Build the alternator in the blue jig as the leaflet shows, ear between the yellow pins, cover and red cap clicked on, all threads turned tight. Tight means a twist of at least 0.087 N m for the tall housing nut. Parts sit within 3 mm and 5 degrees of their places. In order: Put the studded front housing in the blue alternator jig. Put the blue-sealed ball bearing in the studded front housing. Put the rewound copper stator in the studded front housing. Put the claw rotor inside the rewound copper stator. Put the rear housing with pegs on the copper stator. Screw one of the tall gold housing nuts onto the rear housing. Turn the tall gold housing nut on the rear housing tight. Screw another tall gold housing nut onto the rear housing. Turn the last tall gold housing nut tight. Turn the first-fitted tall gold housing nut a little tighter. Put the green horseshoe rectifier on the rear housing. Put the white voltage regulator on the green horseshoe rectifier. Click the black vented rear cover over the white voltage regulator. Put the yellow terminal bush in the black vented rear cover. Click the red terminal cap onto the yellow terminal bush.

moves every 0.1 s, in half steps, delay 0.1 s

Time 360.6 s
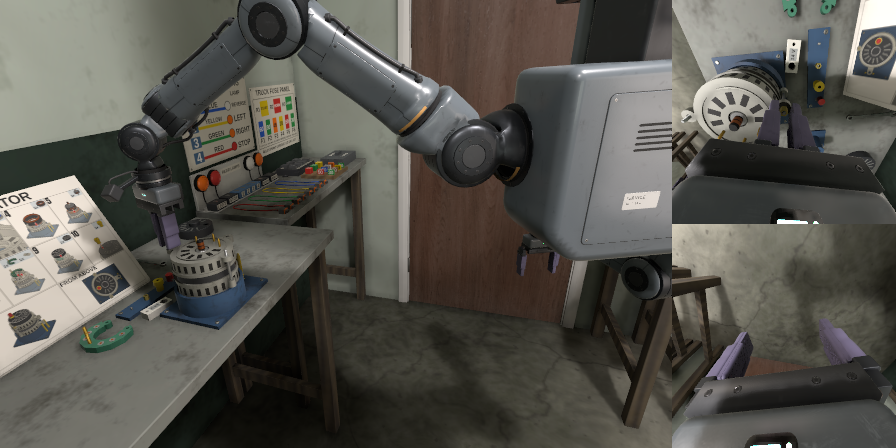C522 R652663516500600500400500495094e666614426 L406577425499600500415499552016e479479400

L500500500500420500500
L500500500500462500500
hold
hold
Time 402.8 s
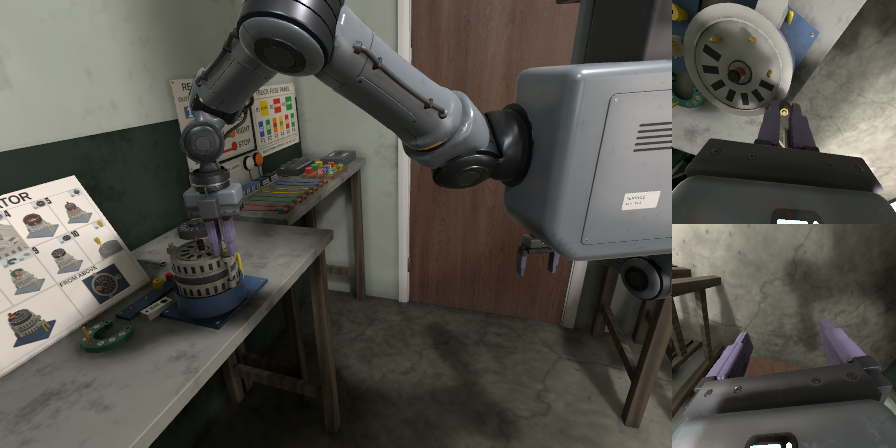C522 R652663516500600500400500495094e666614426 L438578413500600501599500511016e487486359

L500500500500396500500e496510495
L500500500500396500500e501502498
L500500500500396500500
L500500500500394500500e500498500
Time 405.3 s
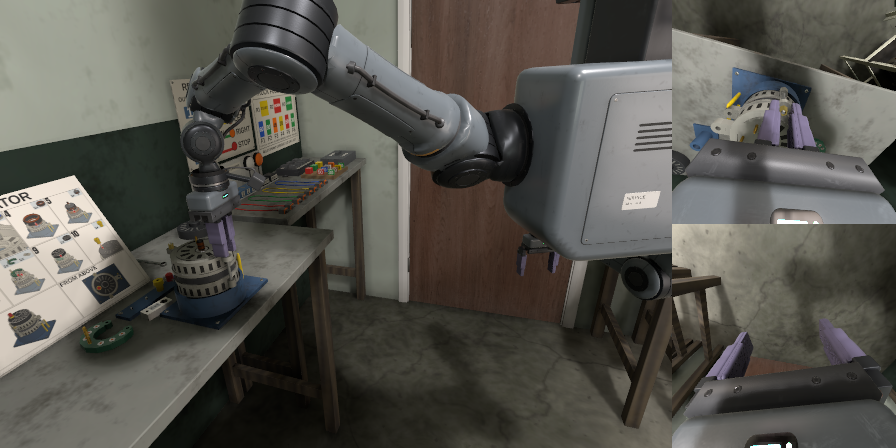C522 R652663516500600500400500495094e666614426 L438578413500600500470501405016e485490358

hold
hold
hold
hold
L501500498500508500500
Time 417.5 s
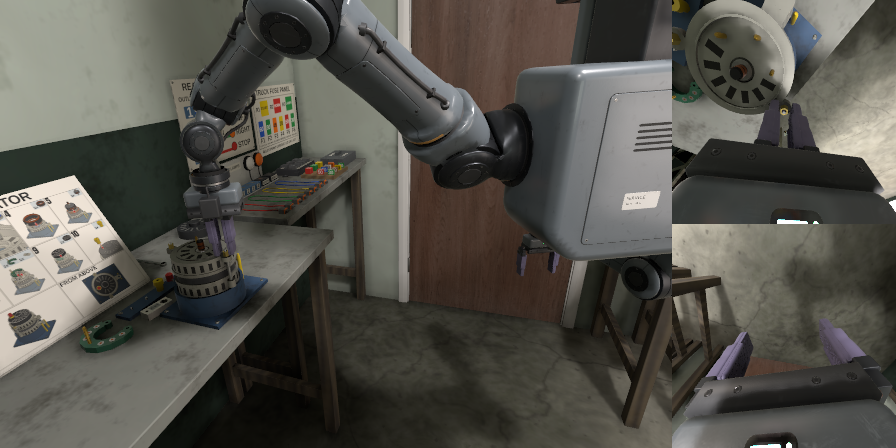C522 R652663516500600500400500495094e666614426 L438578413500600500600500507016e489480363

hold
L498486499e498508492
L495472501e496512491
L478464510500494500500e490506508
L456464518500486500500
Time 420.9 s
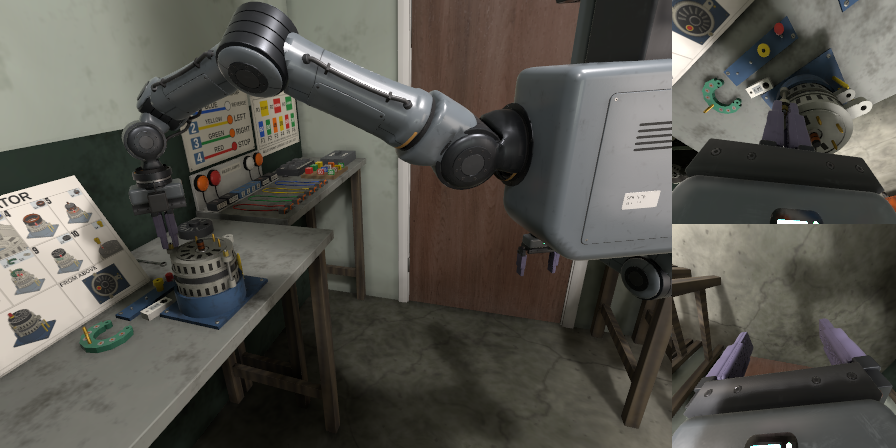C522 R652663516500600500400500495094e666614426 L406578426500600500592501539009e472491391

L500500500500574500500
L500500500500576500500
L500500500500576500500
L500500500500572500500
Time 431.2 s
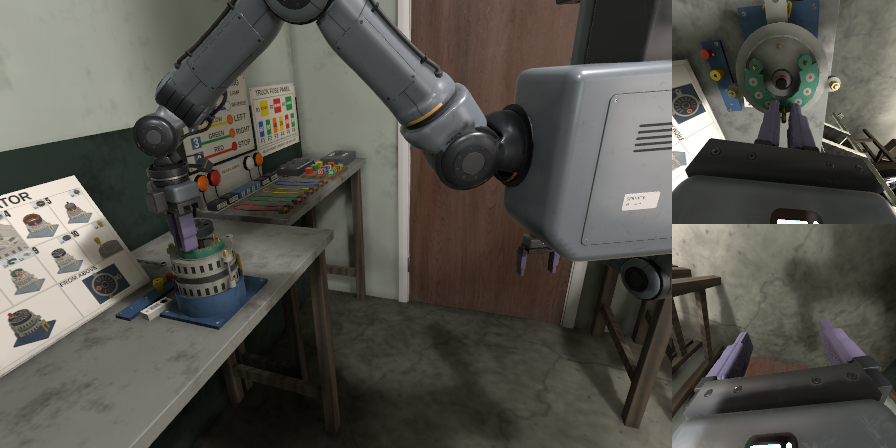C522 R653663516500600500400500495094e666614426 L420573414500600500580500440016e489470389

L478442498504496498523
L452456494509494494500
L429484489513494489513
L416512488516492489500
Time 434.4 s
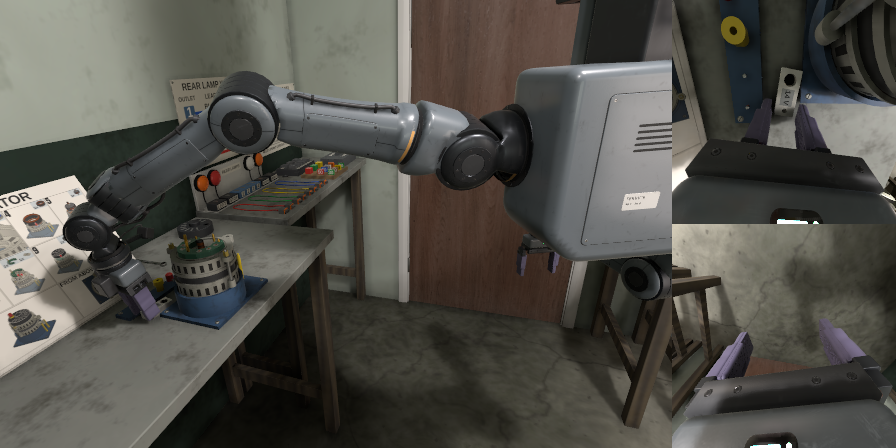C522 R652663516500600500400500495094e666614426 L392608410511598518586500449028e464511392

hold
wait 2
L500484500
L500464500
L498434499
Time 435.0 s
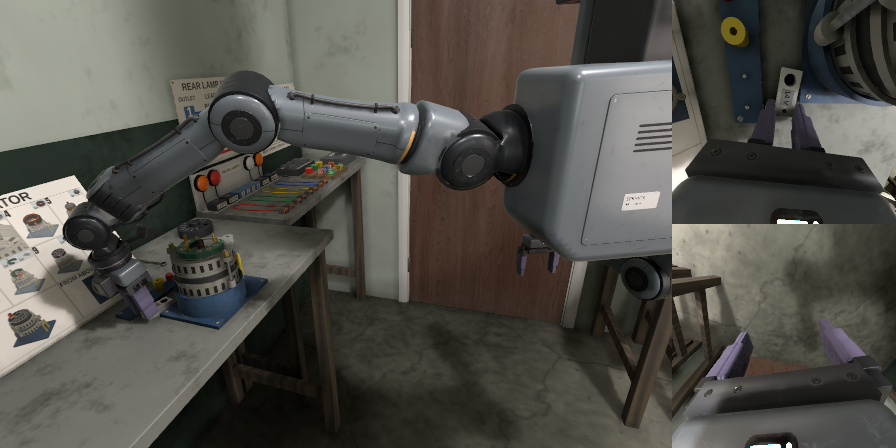C522 R653663516500600500400500495094e666614426 L393607410511598518586500449025e465510392

L500410500
L501396503500494500500
L504394505500486500500e524446496
L509394508500476500500
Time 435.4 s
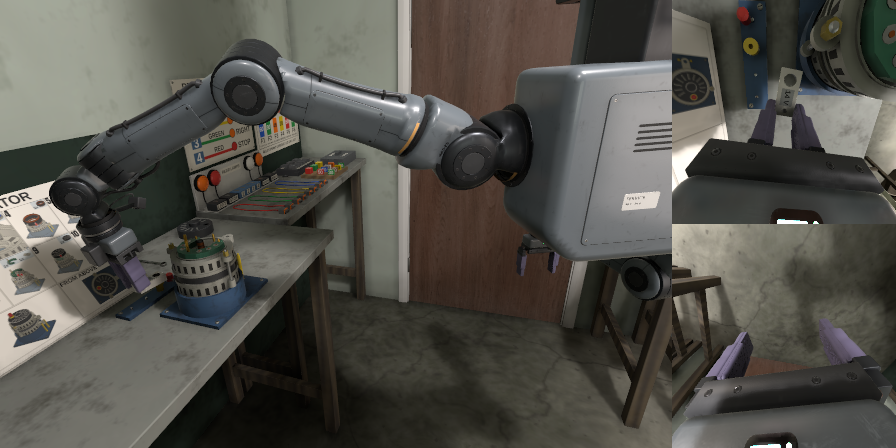C522 R652663516500600500400500495094e666614426 L392589410510598518587500451025e468499391

L511398509501468498500
L511406509501464498500
L513422510501464498500
L513450510498464499500
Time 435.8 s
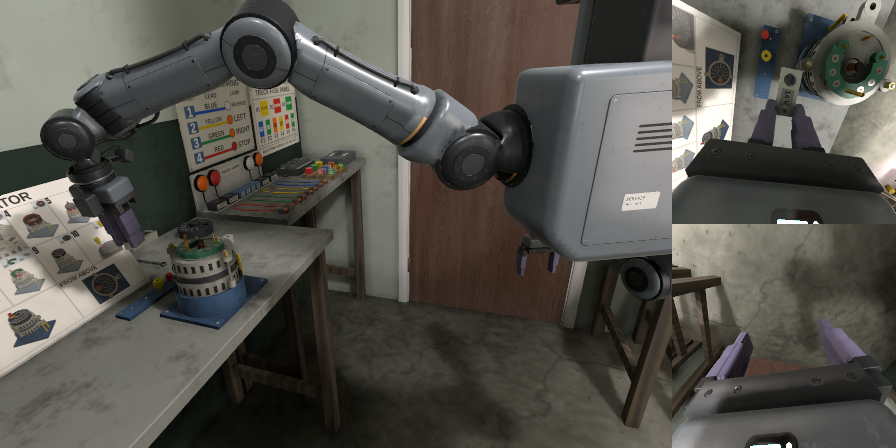C522 R652663516500600500400500495094e666615426 L395566412506598520596500472025e475487389

L513478510498462499500
L513492510500462500500
L512498507500464500500
L511500509500464500500
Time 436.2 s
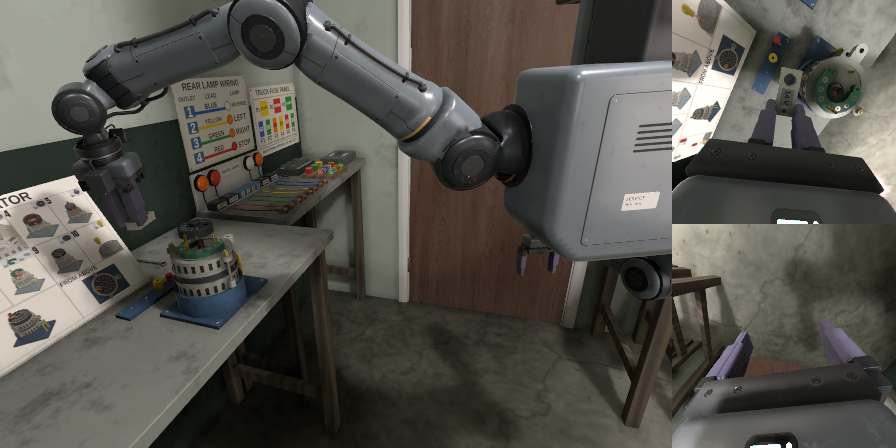C522 R652663516500600500400500495094e666615426 L397559414500598521600500500025e479482386

L511500509500464500500
L513498510500464500500e504504470
L514500508500464500500e502506471
L512500507500464500500e506504475
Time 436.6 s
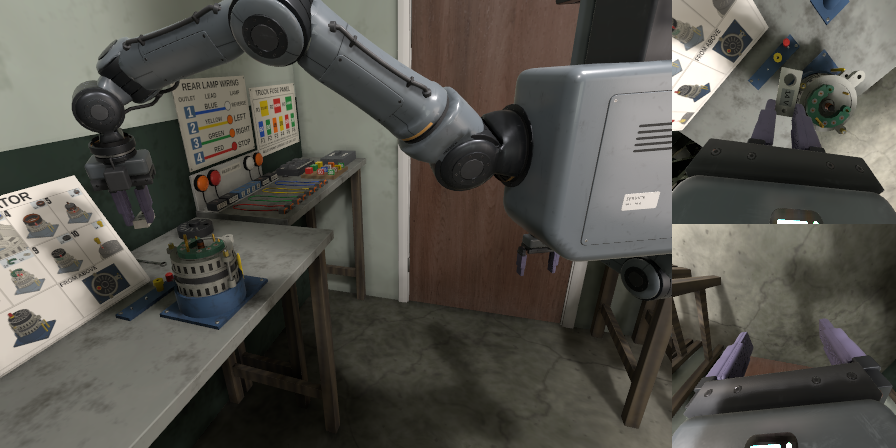C522 R652663516500600500400500495094e666614426 L400559416494598520596500528025e481482380

L511500509500464500500e507502481
L513500510501464498500
L513500510500464500500
L512500507500462500500
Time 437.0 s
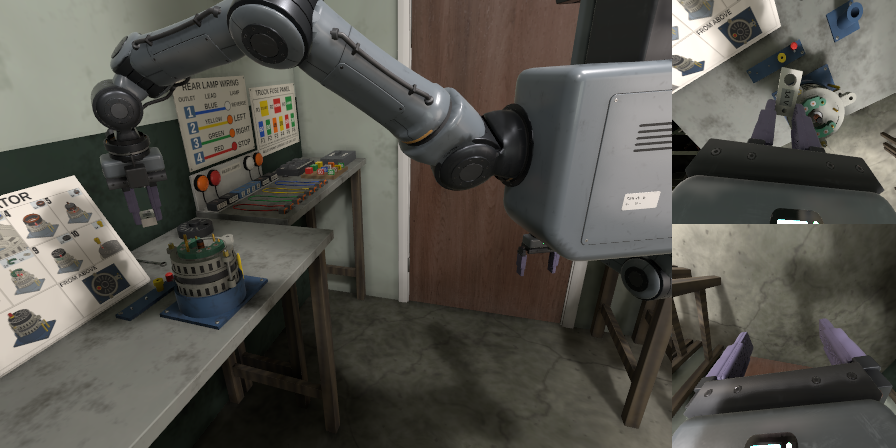C522 R652663516500600500400500495094e666614426 L403559418489598518584500554025e482482375

L512500507500464500500
L512500507500464500500
L512500507500464500500
L514498508500464500500
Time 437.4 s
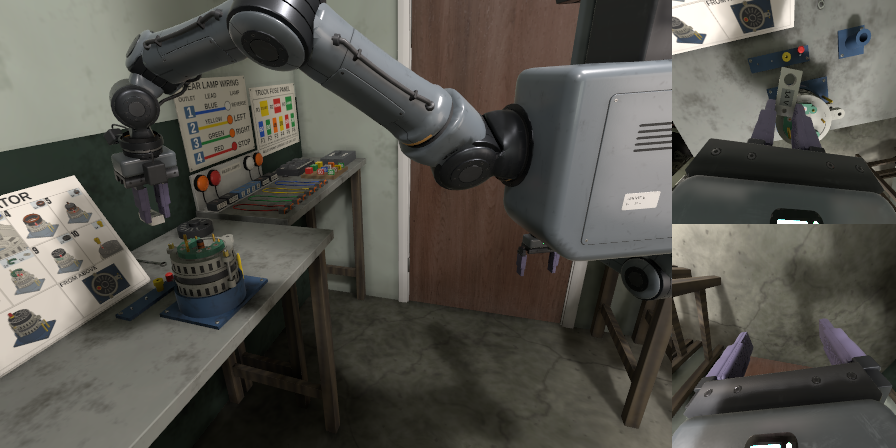C522 R652663516500600500400500495094e666614426 L406559420484598514566500575025e482483372

L514500508500464500500
L512500507500464500500
L512500507500462500500
L514500508500462500500
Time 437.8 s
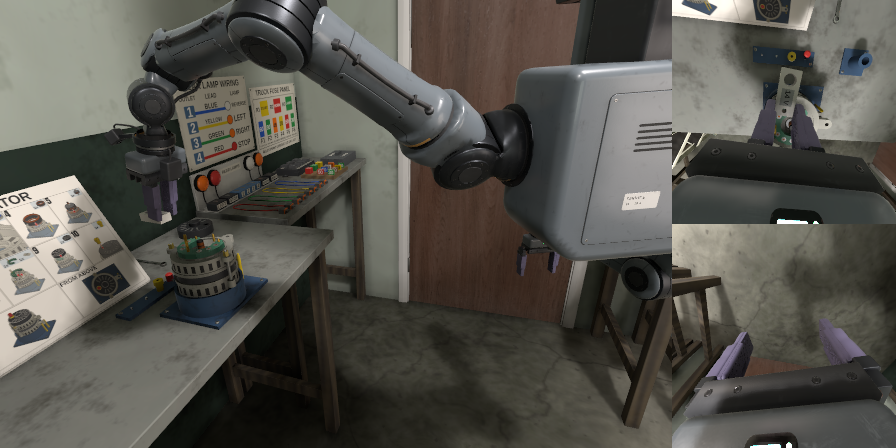C522 R652663516500600500400500495094e666614426 L408559421481598509542500591025e482484371

L514500508500464500500
L514500508500464500500
L515500507500464500500e500494512
L515500507500464500500e504484516
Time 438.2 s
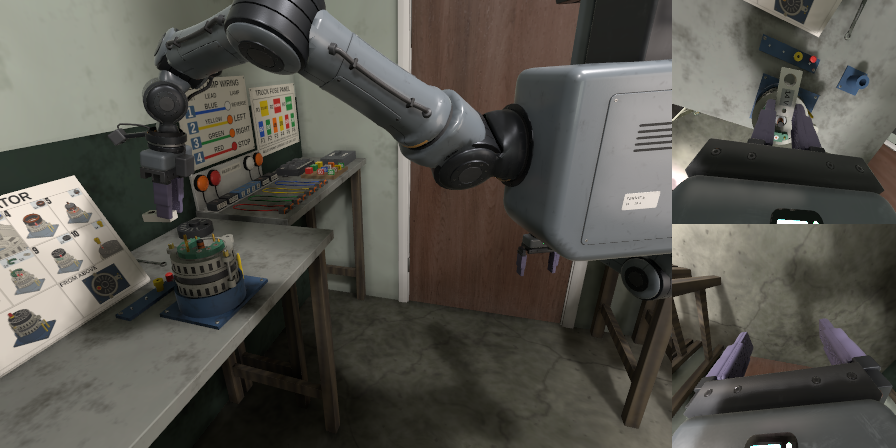C522 R652663516500600500400500495094e666614426 L411559423479598503515500599025e481484372

L514500508500464500500e503486518
L514500508500464500500e505484522
L515500507500464500500e505484522
L513498506500462500500e500492516
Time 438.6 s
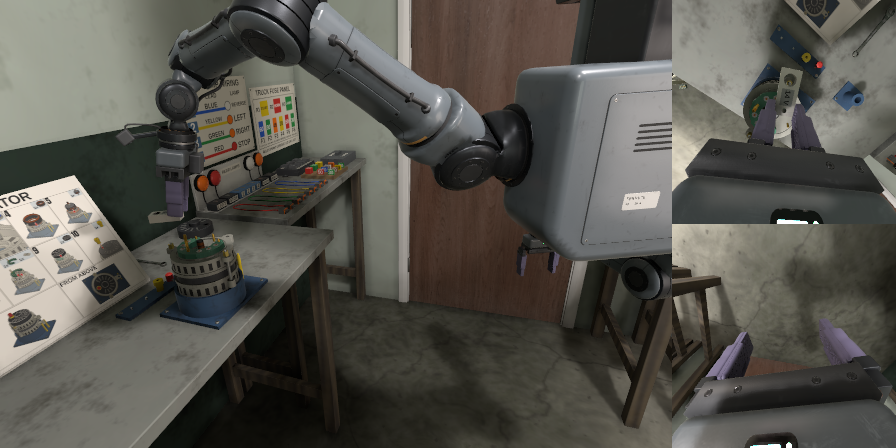C522 R652663516500600500400500495094e666614426 L415559425479598497487500599025e482481376

L513500506500462500500e500490519
L514500508500464500500e506484525
L516500508500464500500e504488524
L516500508500464500500e506486525
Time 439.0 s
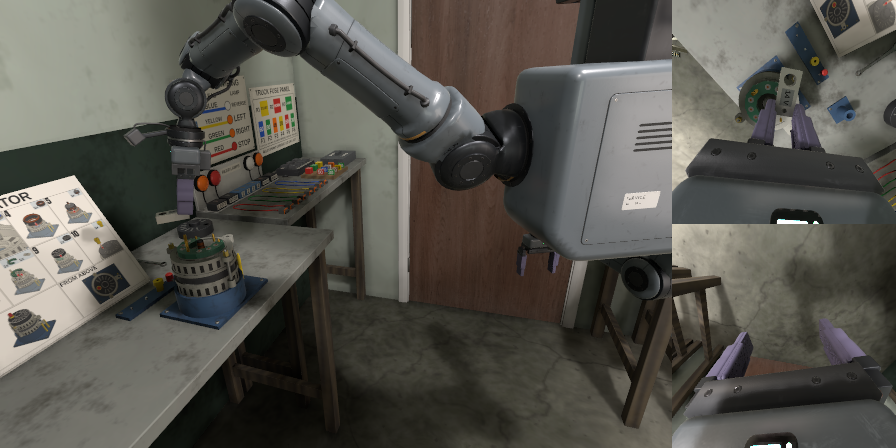C522 R652663516500600500400500495094e666614426 L418559426480598491459500591025e483478380

L515500507500464500500e505486526
L514500508500464500500e499494521
L515500509500464500500e501492522
L516500508500464500500e505488526
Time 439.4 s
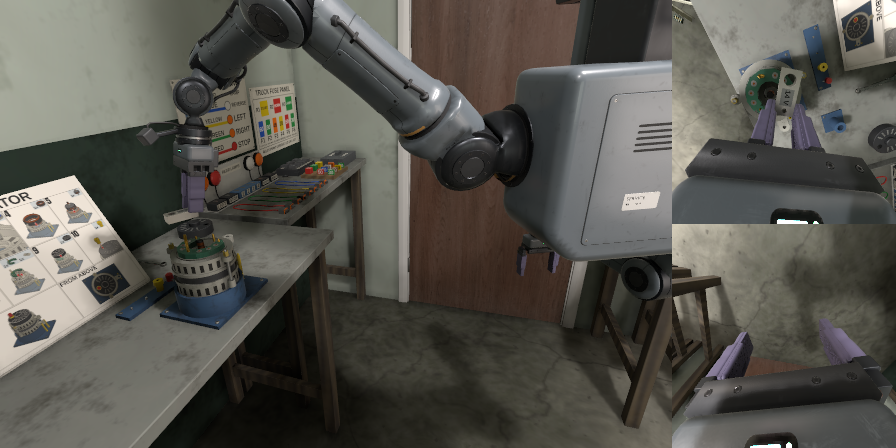C522 R652663516500600500400500495094e666614426 L421559428483598486435500576025e484476385

L515500507500462500500e501494522
L516500508501462498500e500498519
L514504508500464500500e503492523
L512520507500470500500e497500517
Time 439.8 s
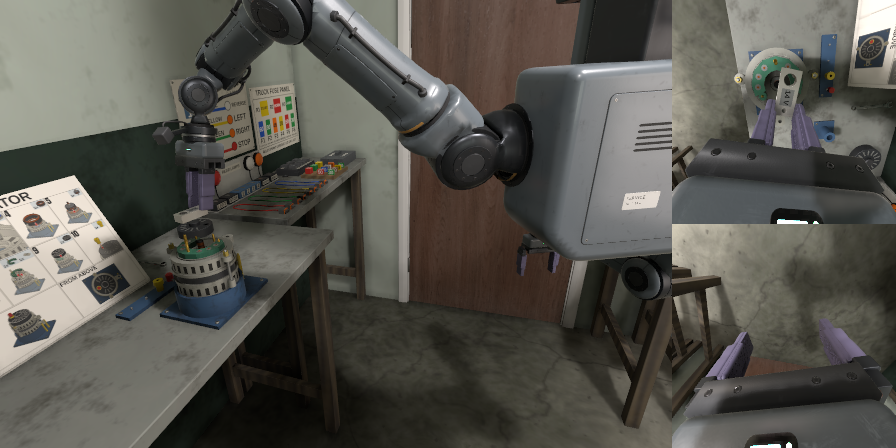C522 R652663516500600500400500495094e666614426 L425559430488598482416500554025e484474390

L513536506500476500500
L508540502500484500500
L502532501500492500500
L500516500
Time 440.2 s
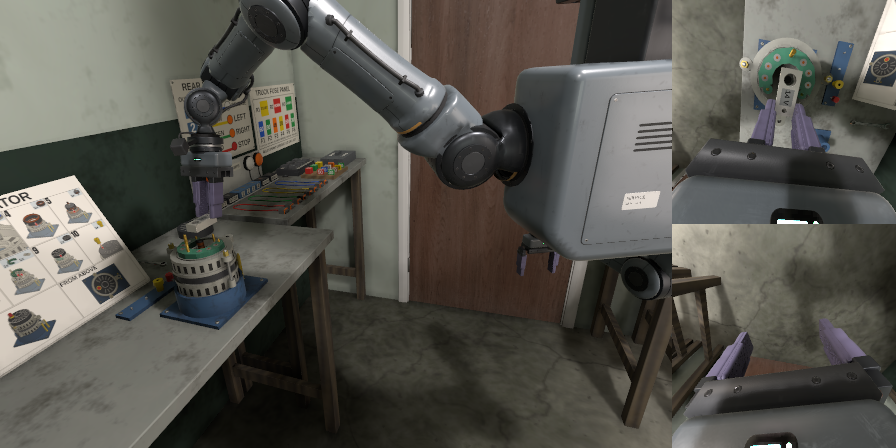C522 R653663516500600500400500495094e666614426 L427566431492598480407500537025e482476392

hold
L500500500
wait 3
L499502502
L499508502
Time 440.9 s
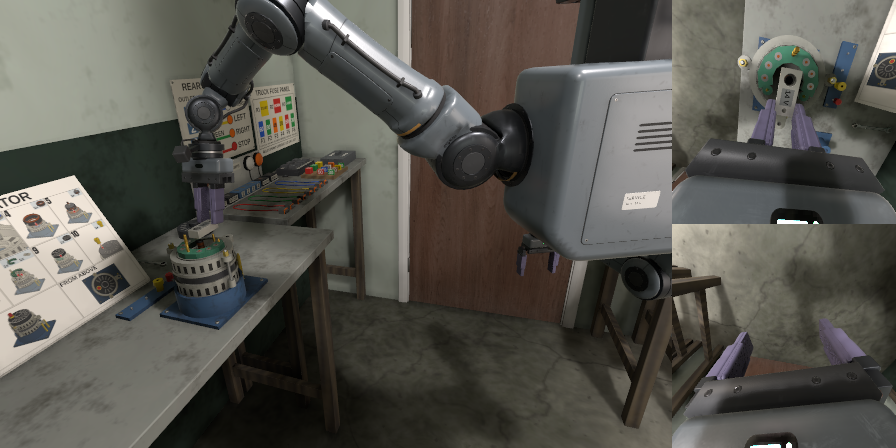C522 R652663516500600500400500495094e666614426 L427568431492598480407500536025e481478392

L499512502
L502516501
L502522501
L500526500
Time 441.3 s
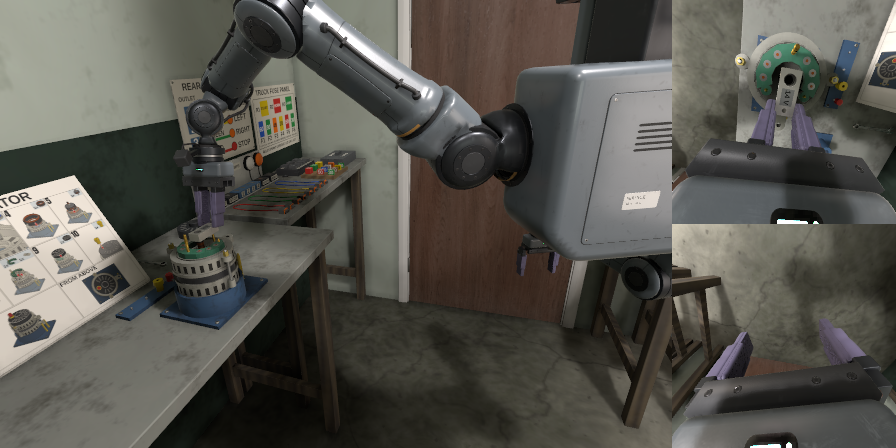C522 R652663516500600500400500495094e666614426 L427571431492598480407500536025e480479392

L500524500
L500518500
L500510500
hold
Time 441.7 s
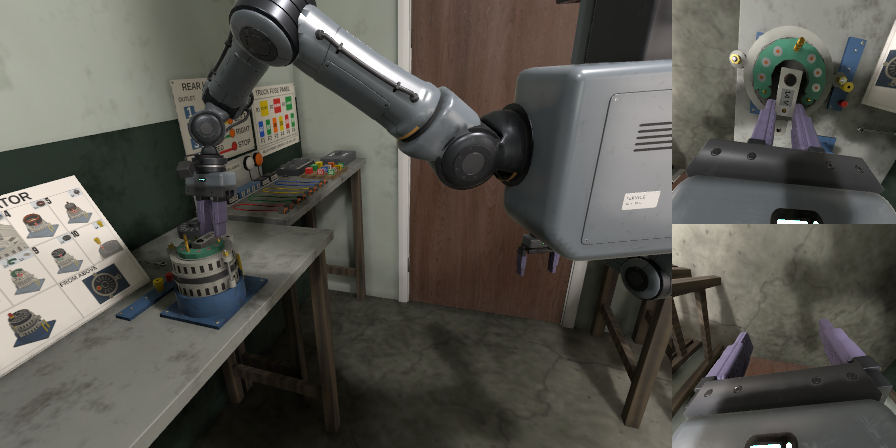C522 R652663516500600500400500495094e666614426 L427576431492598480407500536025e478481392

hold
hold
hold
L500500500500500500510
L500500500500500500507
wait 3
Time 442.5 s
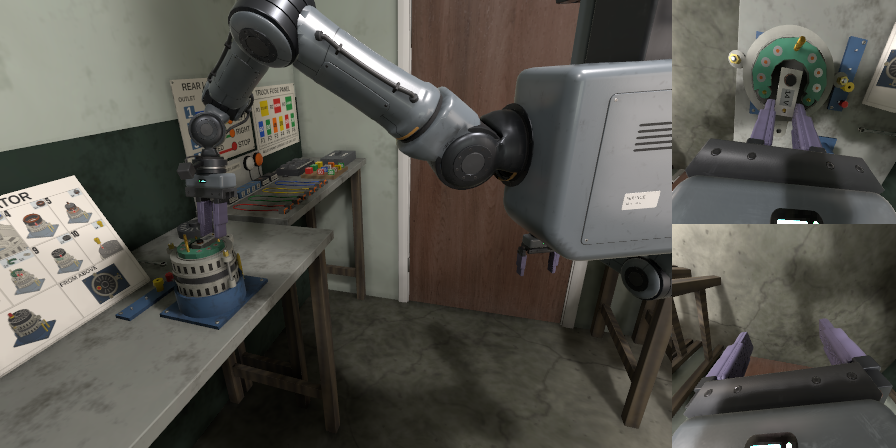C522 R652663516500600500400500495094e666614426 L427576431492598480407500536034e478481392

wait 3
L500494500
L500486500
L500476500
L500468500
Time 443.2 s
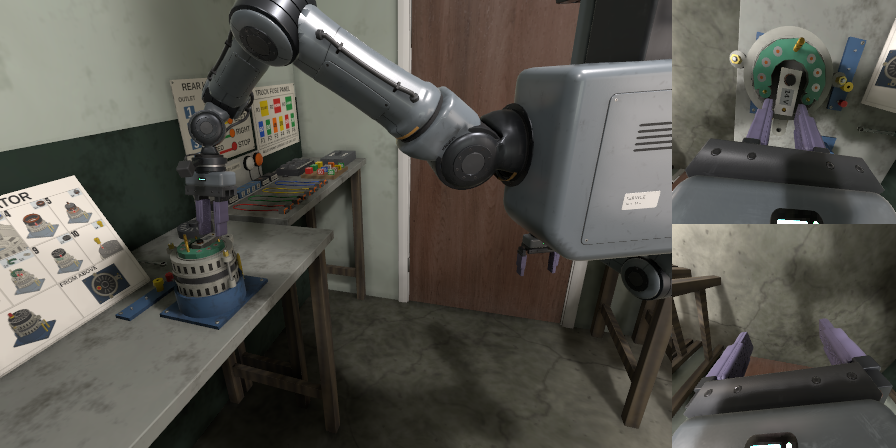C522 R652663516500600500400500495094e666614426 L427575431492598480407500536032e479481392

L500472500
L500482500
L500492500
hold
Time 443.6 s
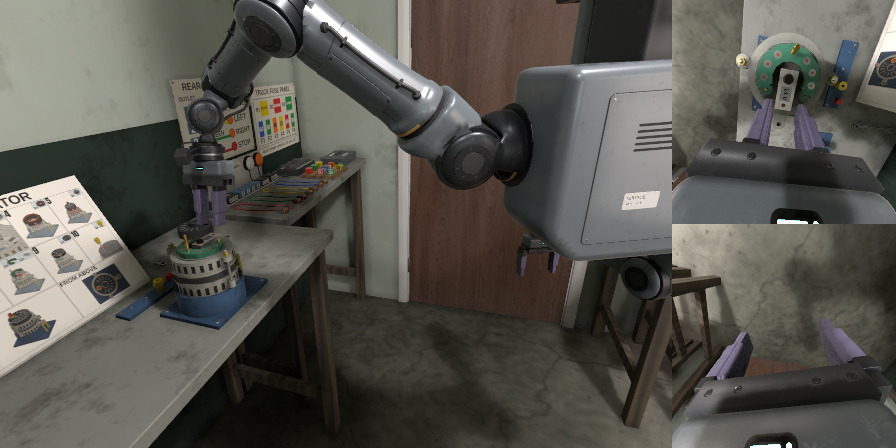C522 R652663516500600500400500495094e666614426 L427569431492598480407500537032e480478392

hold
B503498500
B514494500
B528488499
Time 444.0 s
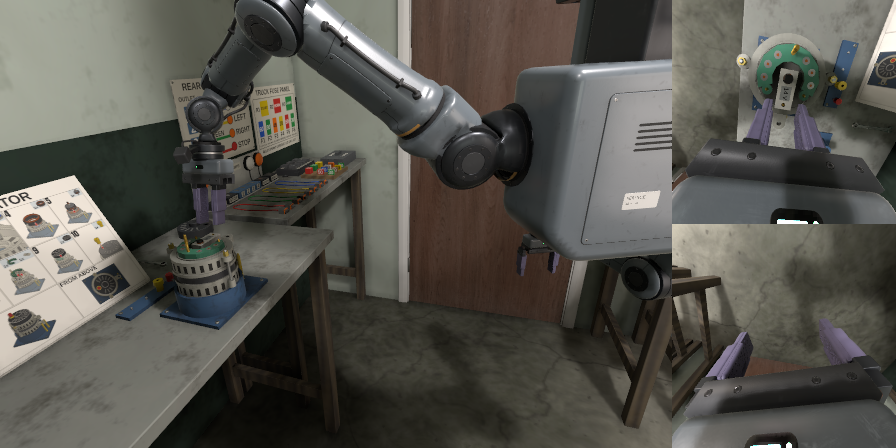C522 R652663516500600500400500495094e667614427 L427569432492598480407500536032e481478393

B540482499
B548478499
B550477499
B546479499
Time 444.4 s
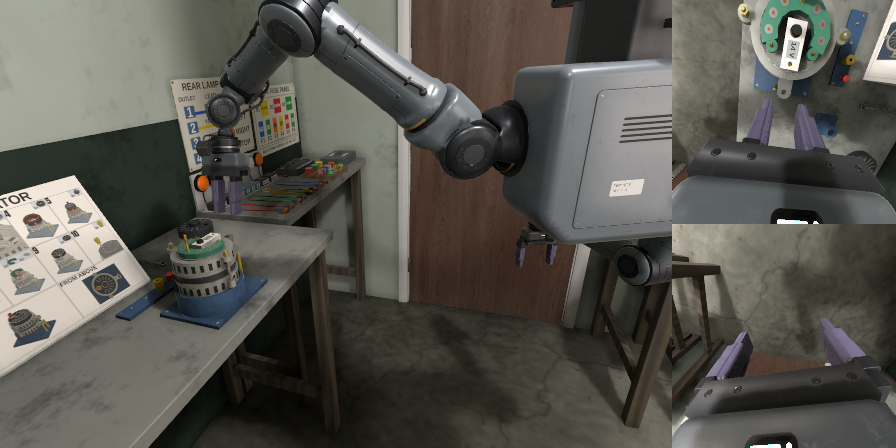C522 R659663533500600500400500495094e673614443 L434569449492598481407500537032e487478409

B538482499
B526488500
B512495500
hold
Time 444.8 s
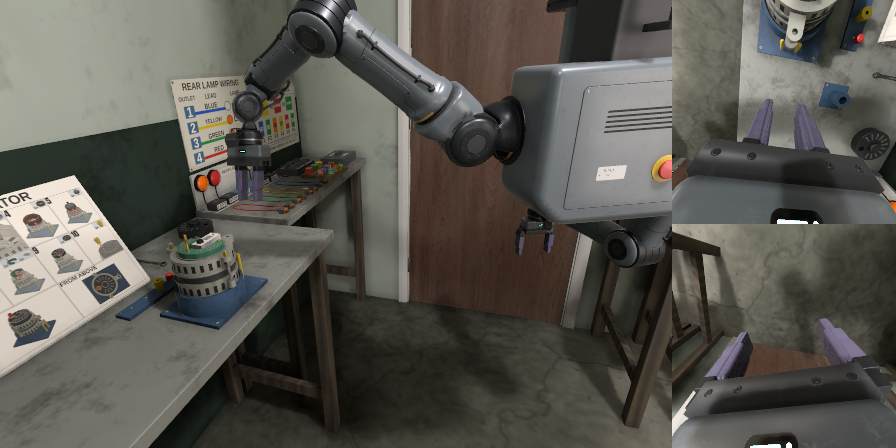C522 R667662551500600500400500495094e680614460 L441569468492598481407500537032e494478427

hold
hold
hold
hold
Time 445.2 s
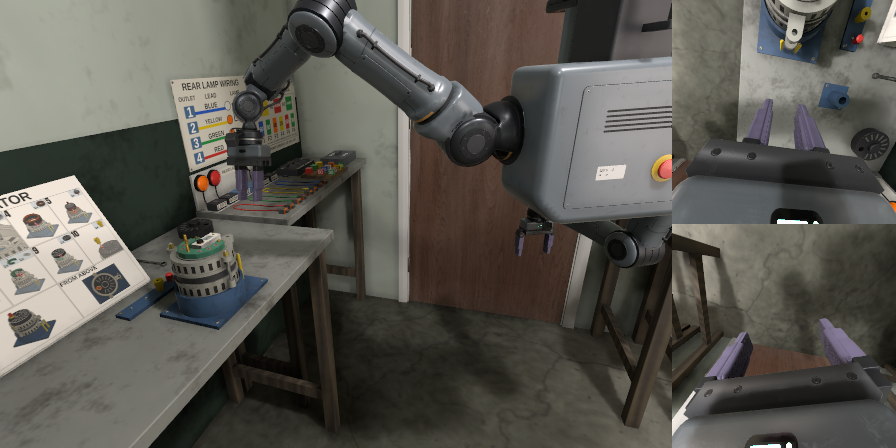C522 R666663549500600500400500495094e680614461 L441569467492598480407500537032e494478428

hold
hold
R500502500 L500502500
R502514501e500514500 L500514500e500514500
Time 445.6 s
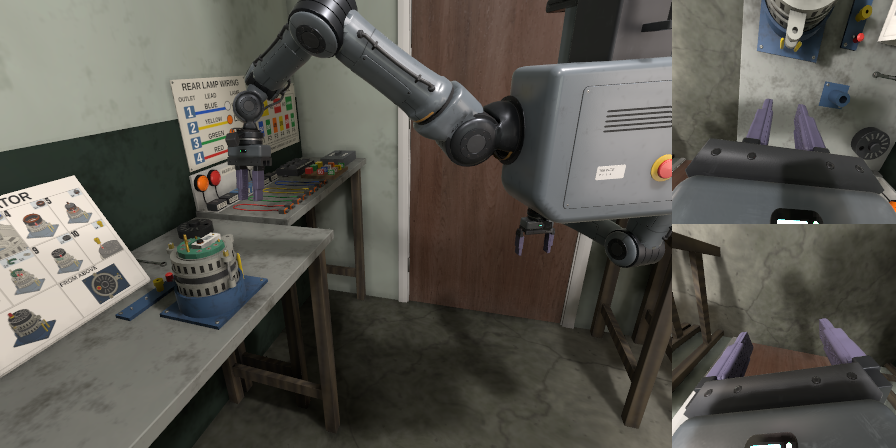C522 R667663550500600500400500495094e680614461 L441569467492598480407500537032e494478428

R500530500e500532500 L500532500e500532500
R499544497e500542500 L501546498e498544499
R500550500e500542500 L500548500e498544499
R500548500e500542500 L500548500e497544501
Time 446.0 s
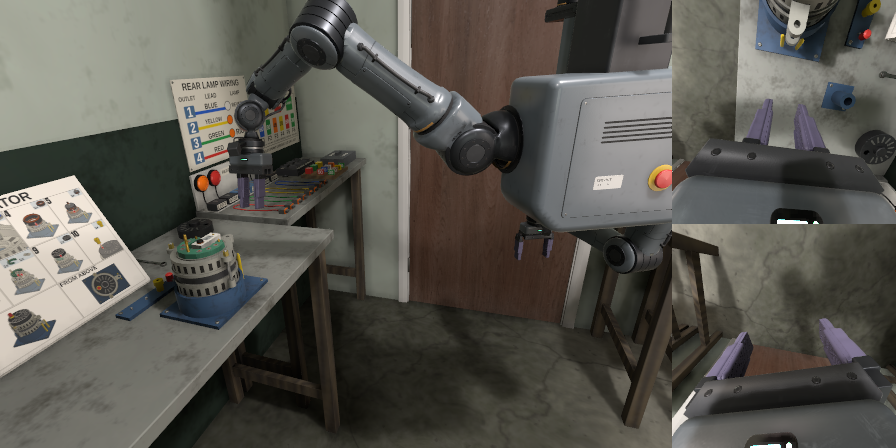C522 R667669550500600500400500495094e680620461 L441575467492598480407500537032e494484428

R500538500e500542500 L502540501e500540500
R500526500e500538500 L502524501e504532500
L500508500
hold
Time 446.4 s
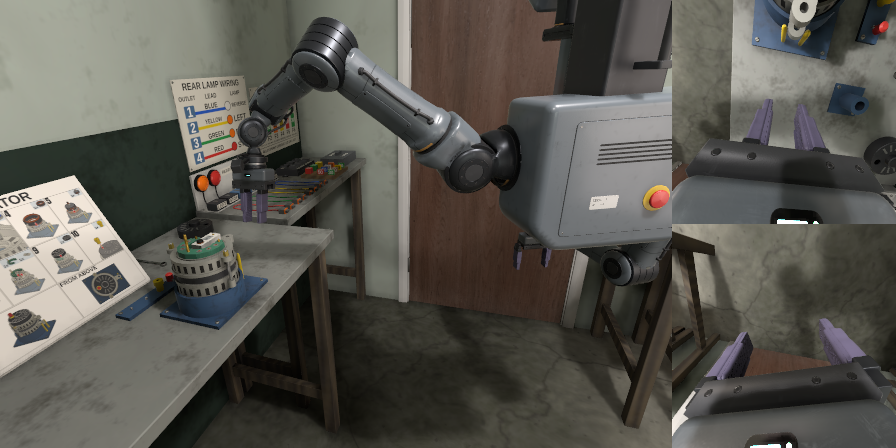C522 R667678550500600500400500495094e680629461 L441584467492598480407500537032e494493428

hold
hold
hold
L491500506497506501500
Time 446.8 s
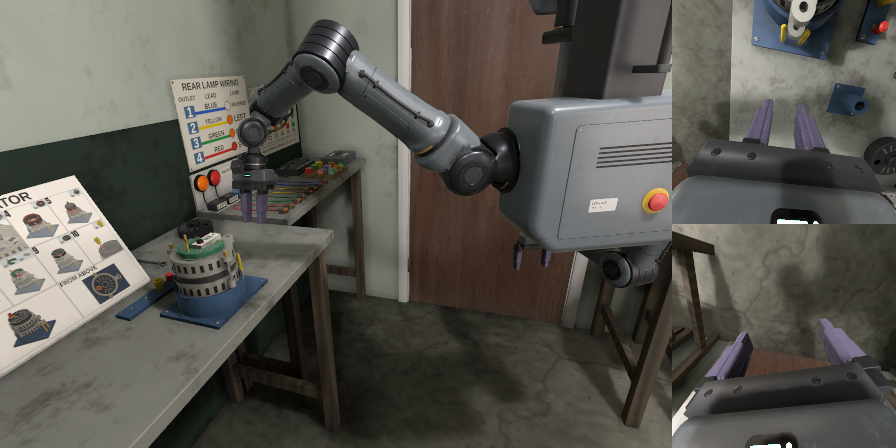C522 R667678550500600500400500495094e680629461 L441584467492598480407500537032e494493428

L481500516497514501504
L465500530496522502500
L450500540492530505508
L445500544491536506500
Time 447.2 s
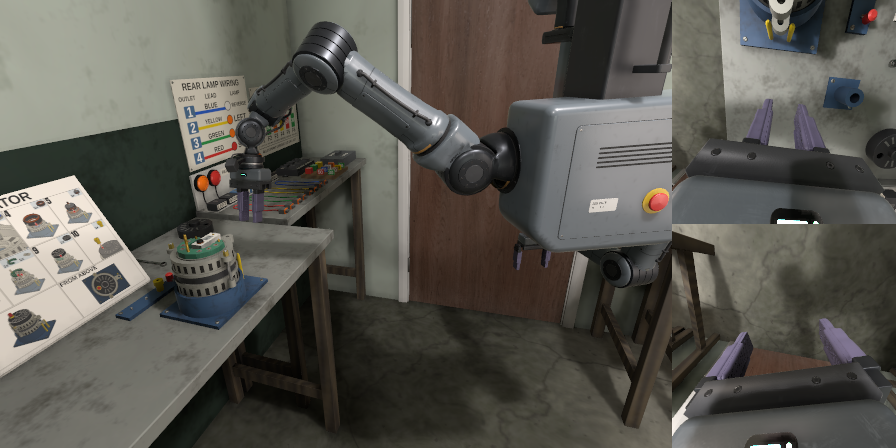C522 R667678550500600500400500495094e680629461 L437584471489597479411500546032e494494433

L444500546491536506511
L443500547493536507500
L443500547493538507504
L443498547493538507500
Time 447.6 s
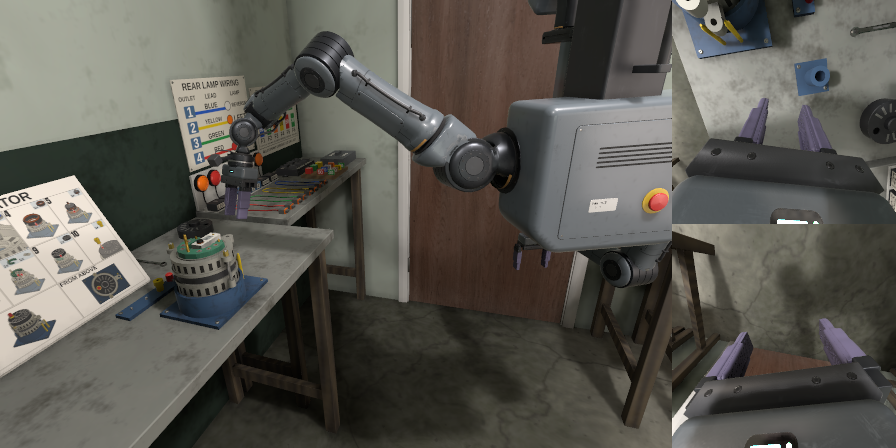C522 R667678550500600500400500495094e680629461 L424584481479595477427500568043e493496448

L442498549495536509503
L442498549496536510500
L442500549495538511500
L442500549495538511500
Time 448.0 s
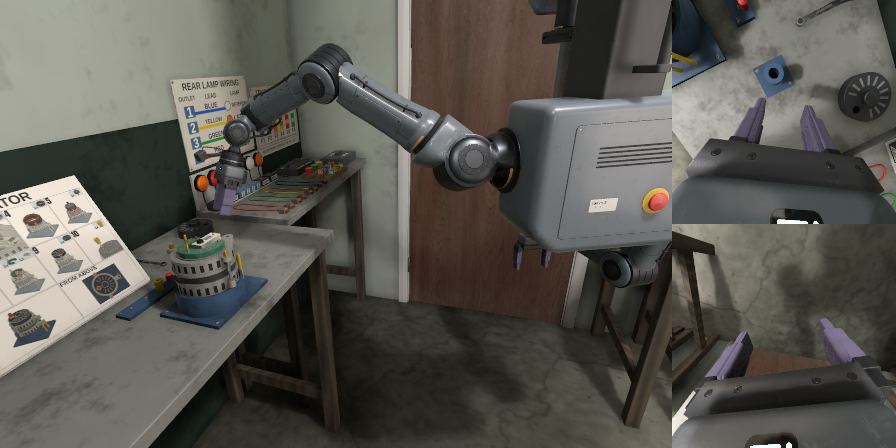C522 R667678550500600500400500495094e680629461 L412583492467593480449500586050e493500459

L444498550498536511500
L444498550498536511500
L442498549498538511500
L443498552500538512500
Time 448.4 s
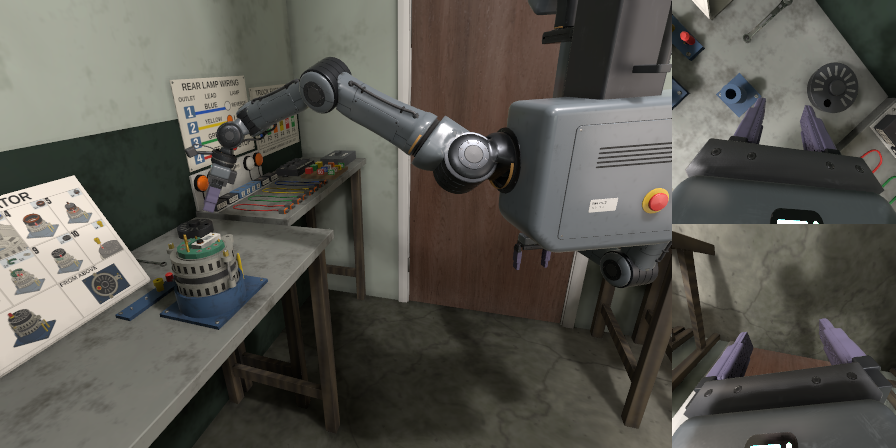C522 R667678550500600500400500495094e680629461 L399583502456589488475500597050e492506467

L443498552500536512500
L444502553501536510500
L444510553503538511500
L450530547503534511500
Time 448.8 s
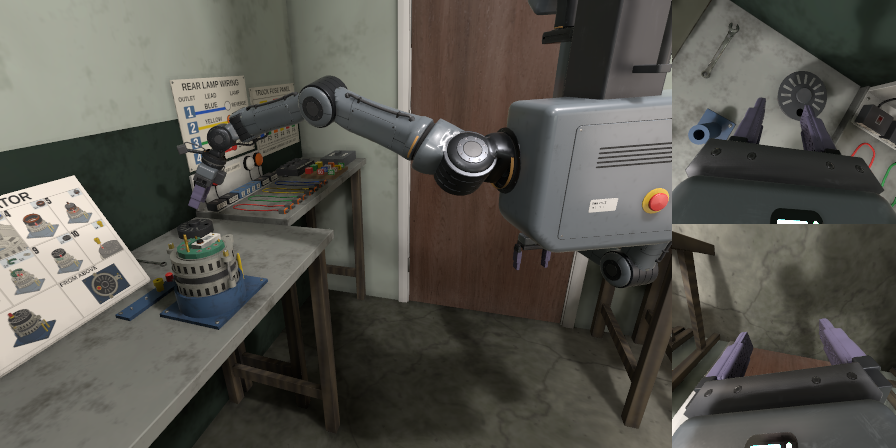C522 R667678550500600500400500495094e680629461 L387583514448586501503501600050e490516473

L458548538502528508500
L474548524504518505500
L487536511503508502500
L494518506
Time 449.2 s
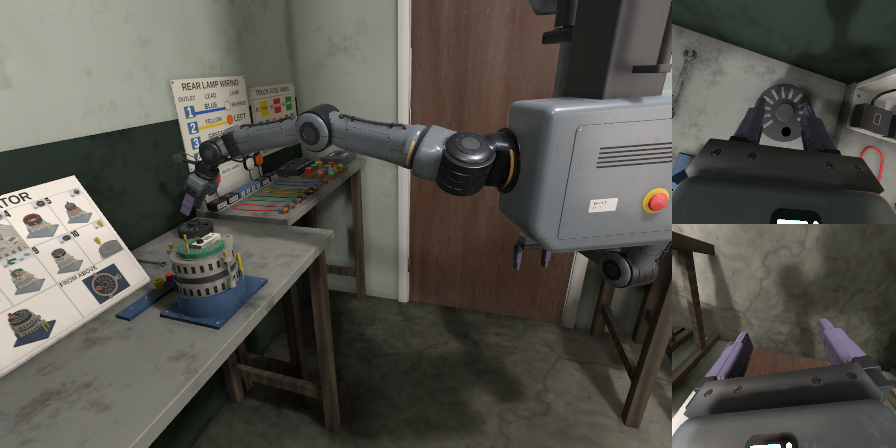C522 R667678550500600500400500495094e680629461 L378592522445583513524501597050e487530475

hold
hold
hold
hold
L500500500501500503500
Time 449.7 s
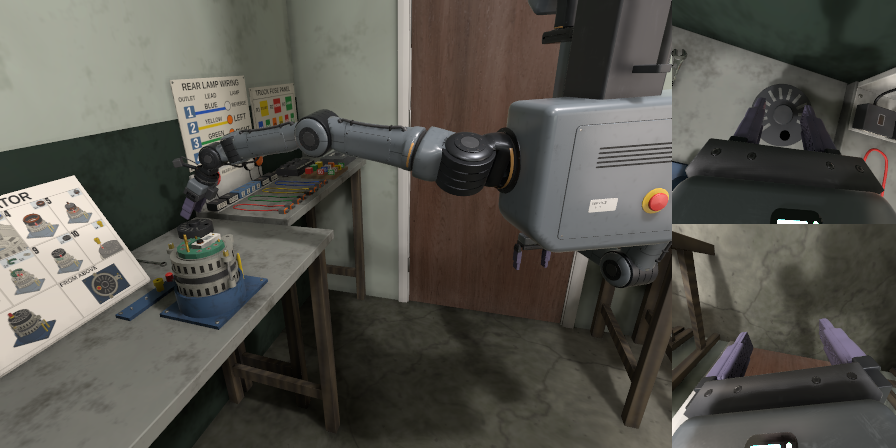C522 R667678550500600500400500495094e680629461 L377594523445582514525500597050e486532475

L499500502500500507500
L498506503503500511500
L497516505505500515500
L498526503505502515500
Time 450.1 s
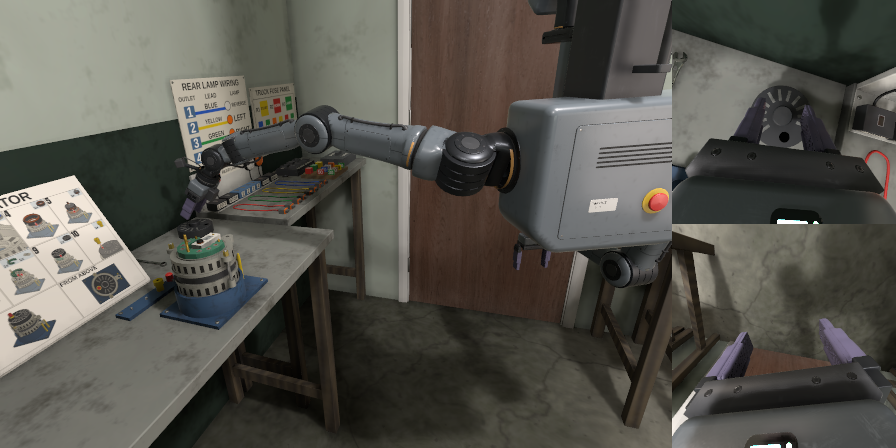C522 R667678550500600500400500495094e680629461 L377595523441579515525500597050e487529474

L498532503502502513500
L499528502500500507500
L501518503501500503500
hold
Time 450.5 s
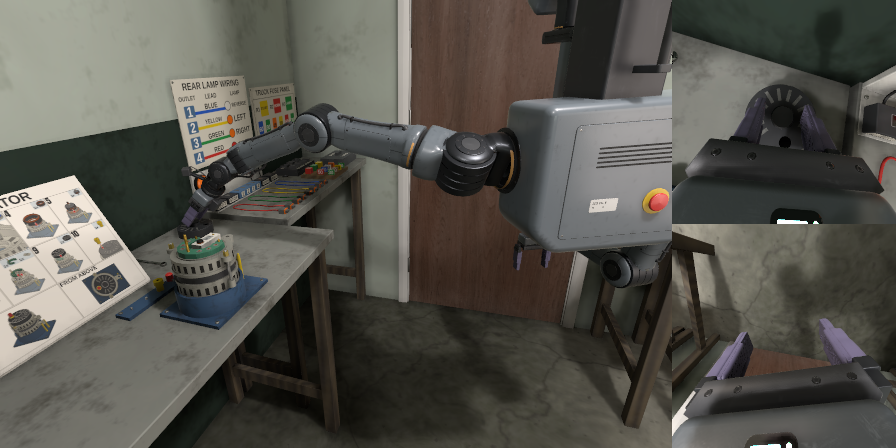C522 R667678550500600500400500495094e680629461 L377601524434573517525500597050e486529473

L500502500
L500500500500500500460
L500500500500500500460
L500500500500500500460
hold
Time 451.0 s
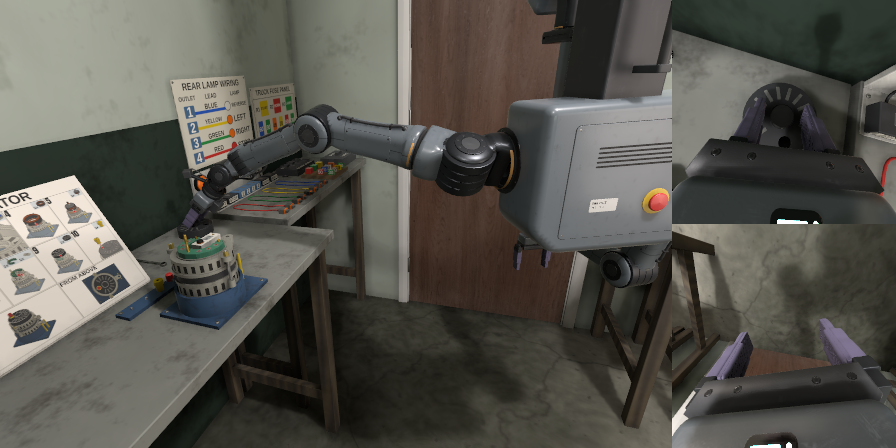C522 R667678550500600500400500495094e680629461 L377602524434573517526500597050e486530473

hold
L500500500500500500462
hold
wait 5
L502484492500502500500
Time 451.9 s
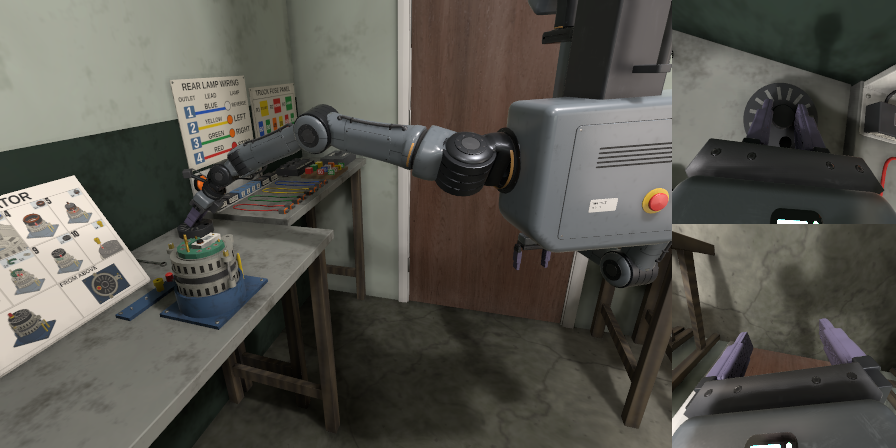C522 R667678550500600500400500495094e680629461 L377602524434573517526500597032e486530473

L506466487500508500500
L512444477500516500500e502430459
L515428464500522500500
L520418456500526500500
